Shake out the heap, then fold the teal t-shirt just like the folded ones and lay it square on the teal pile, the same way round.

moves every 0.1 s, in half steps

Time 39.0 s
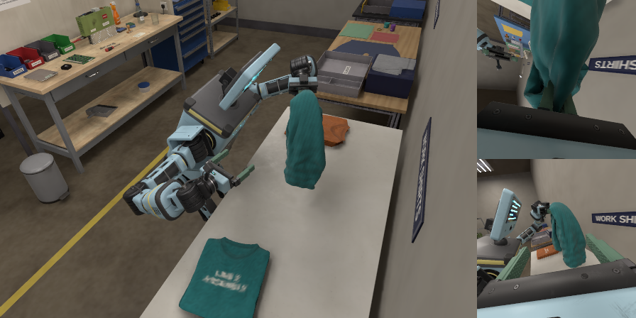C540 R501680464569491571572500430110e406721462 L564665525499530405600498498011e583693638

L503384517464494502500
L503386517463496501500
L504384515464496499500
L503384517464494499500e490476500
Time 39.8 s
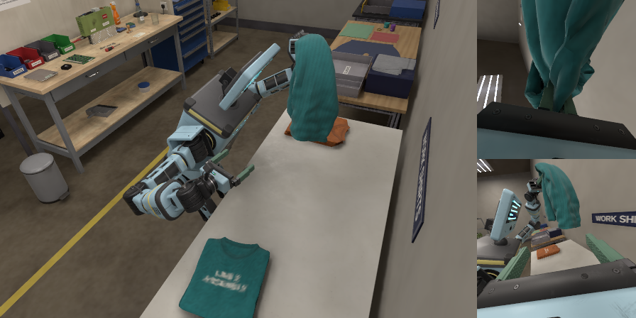C540 R501679464569491571572500430110e406722462 L565614532504478402600499504011e578683637

L501414516473496501500
L503442509480496501500
L501464506487496501500
L502484504
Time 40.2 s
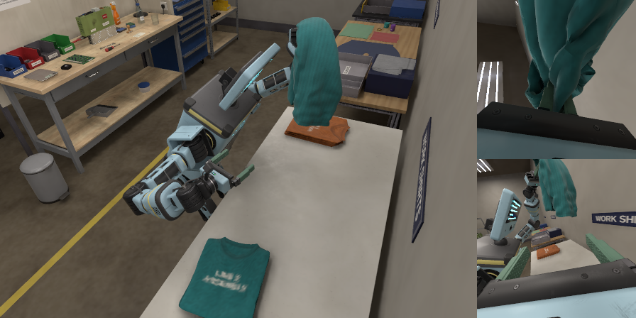C540 R501680464569491571572500430110e406721462 L565603534506466406600501506011e576680634

hold
L502500501498500499500
hold
hold
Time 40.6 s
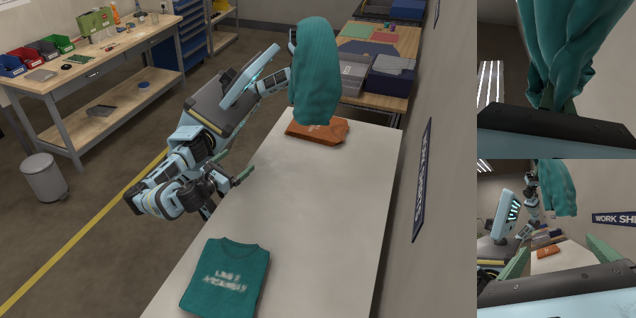C540 R501680464569491571572500430110e406721462 L565603535505466406600500506011e576680634

L500498500500498500500
hold
hold
L501500498
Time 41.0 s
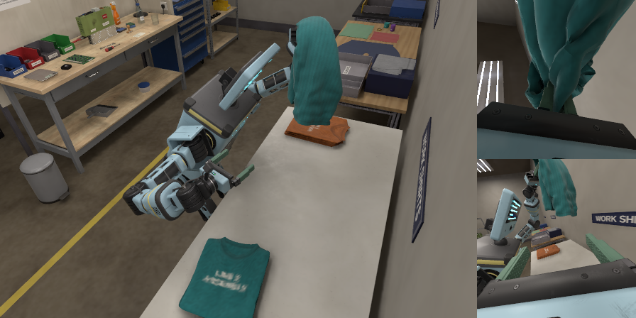C540 R501680464569491571572500430110e406721462 L565603534506466406600500506011e576680634

hold
hold
hold
hold
hold
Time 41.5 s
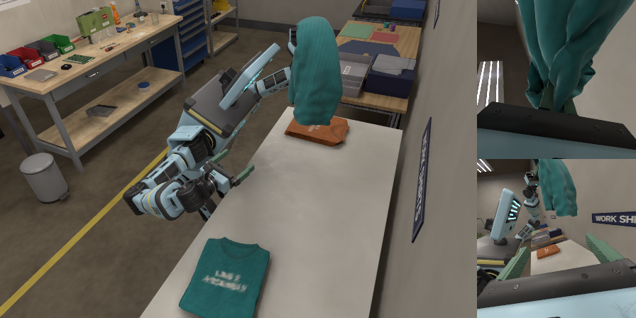C540 R501680464569491571572500430110e406721462 L565603534506466406600500506011e576680634

hold
hold
hold
hold
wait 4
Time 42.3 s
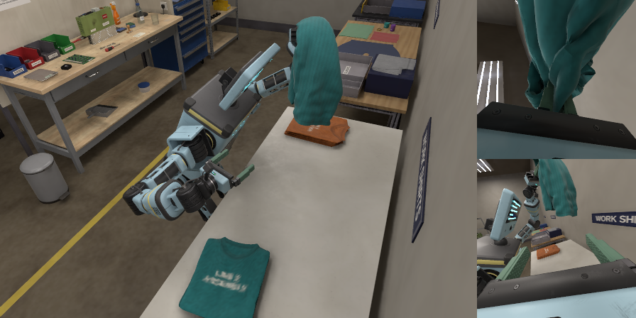C540 R501680464569491571572500430110e406721462 L565603534506466406600500506011e576680634

L505554493528498502500
L508616489558498504500
L510672492575498504500e507506532
L509706494584500505500e509512526
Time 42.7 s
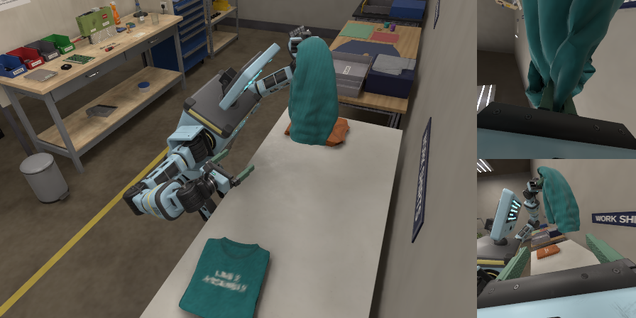C540 R501680464569491571572500430110e406721462 L567626533507501400600500507011e577681639

L501712491585500503500e505508503
L492690490580500504500e500502483
L493616493549500503500e498498479
L499512502509500501500e496494495
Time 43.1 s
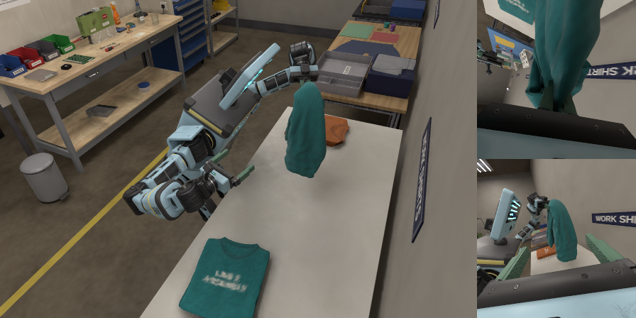C540 R501680464569491571572500430110e406721462 L566664531506552415600499507011e578683638

L514356522457498499500e490478515
L525242542419498494500e483466520
L515304537437498495500
L503456509482498497500
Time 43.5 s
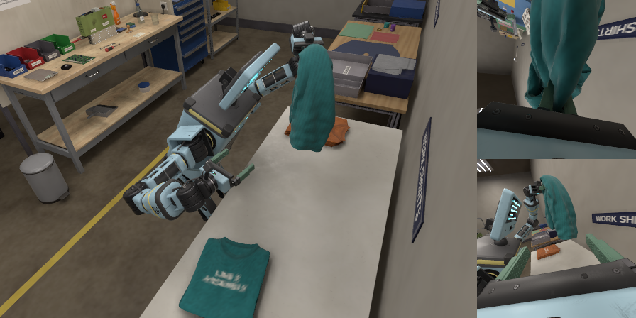C540 R501679464569491571572500430110e406721462 L569627538507517402600500507011e575678640

L489636470539498503500
L480752455579500506500e515530481
L486690471561500503500
L497540498514500500500
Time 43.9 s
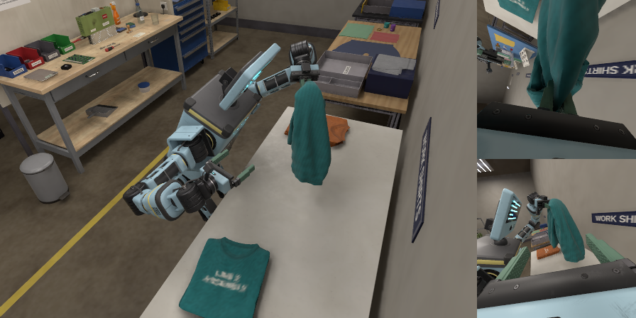C540 R501680463570491571572500430110e406721462 L567663531506551414600500507011e578683638

L510358524458500497500
L522244542420498496500e483466517
L515308537439498497500e485470514
L503454509482498497500e497494508
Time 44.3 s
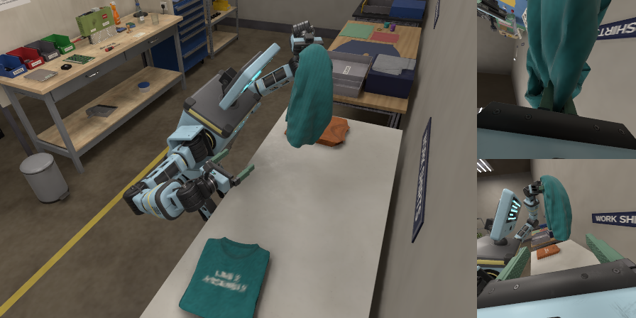C540 R501679464569491571572500430110e406721462 L569627538507517402600500507011e575678640

L492638470539498503500e511520498
L480754455579498506500e517532480
L483690471561500503500e510522478
L495542497517500500500e500502493
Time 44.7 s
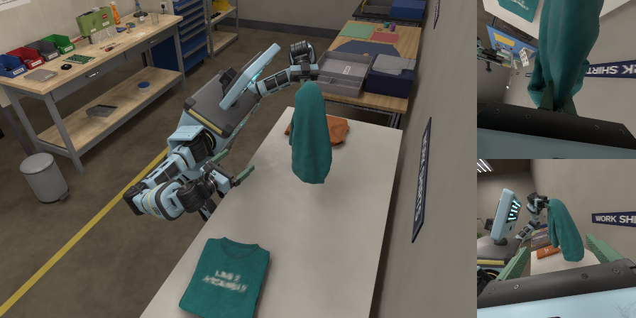C540 R501680463569491571572500430110e406721462 L567663531506551414600500507011e578683638

L510360524458500497500e491480516
L522244542420500496500e483466520
L517304539439498497500e486474510
L506452509481498499500e498496506
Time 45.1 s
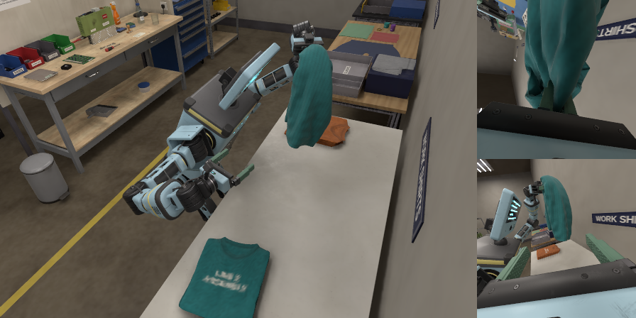C540 R501679464569491571572500430110e406721462 L569627538507517402600500507011e576678640

L490636469538498502500e511520498
L479752456578500503500e517532480
L485690473561500503500e510522478
L493554495
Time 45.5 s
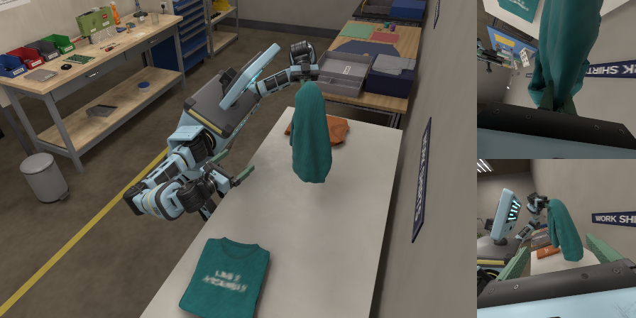C540 R501680463569491571572500430110e406721462 L567663531506551414600500507011e578683638

L502454511497500500500
L506406516486498500500
L505402511484498499500
L502424501487500498500
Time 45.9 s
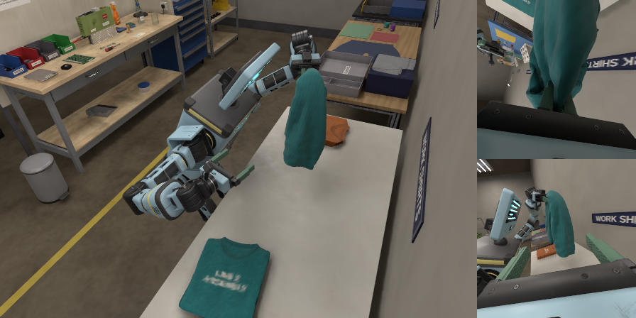C540 R501679464569491571572500430110e406721462 L567649534506546411600500507011e575678636

L501458498491500499500
L500486500496498499500
L500496503497498500500
Le498496506
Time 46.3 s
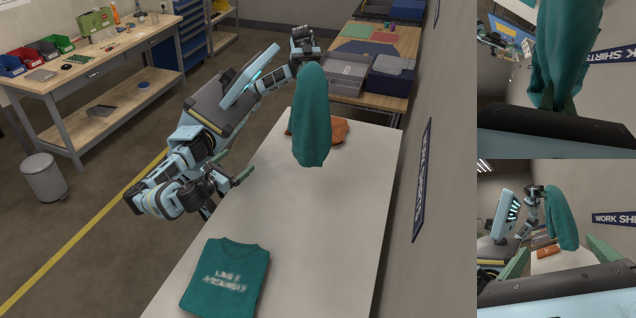C540 R501680464569491571572500430110e406721462 L567643533506543410600500507011e574676635

L500500500
hold
hold
hold
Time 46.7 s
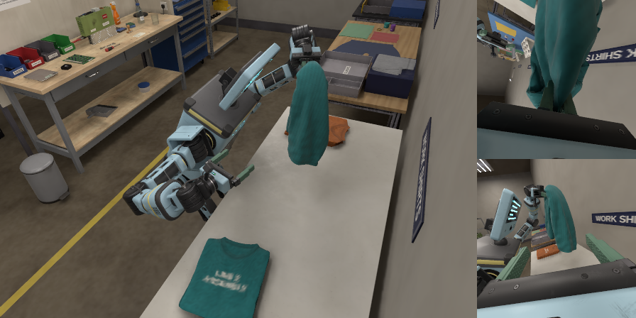C540 R501680464569491571572500430110e406721462 L567643533506542410600500507011e574676636

hold
hold
hold
hold
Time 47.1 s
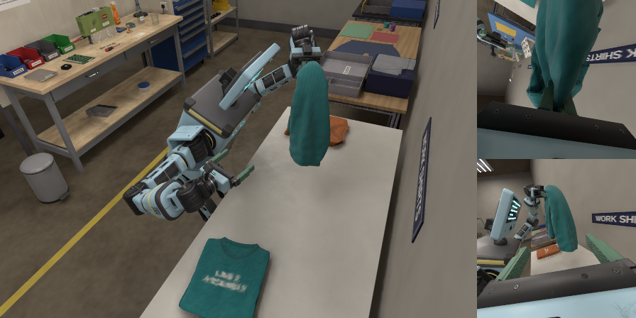C540 R501680464569491571572500430110e406721462 L567643533506542410600500507011e574676636

hold
hold
hold
hold
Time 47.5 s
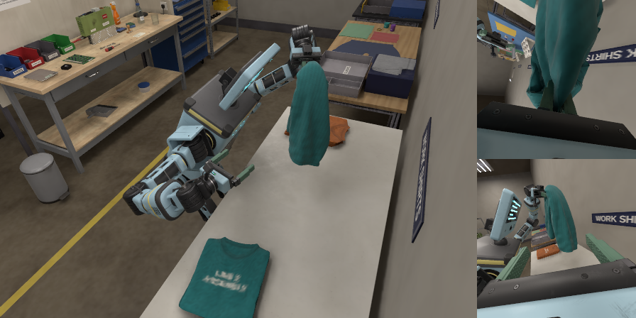C540 R501680464569491571572500430110e406721462 L567643533506542410600500507011e574676636

hold
hold
hold
hold
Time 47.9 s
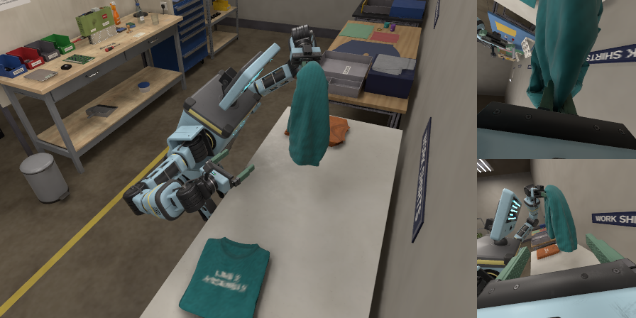C540 R501680464569491571572500430110e406721462 L567643533506542410600500507011e574676636

hold
hold
hold
hold
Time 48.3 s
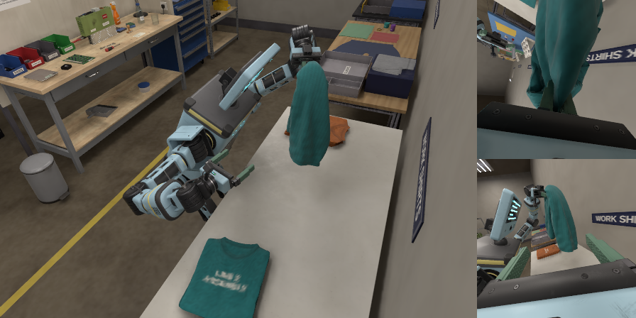C540 R501680464569491571572500430110e406721462 L567643533506542410600500507011e574676636

hold
hold
hold
hold
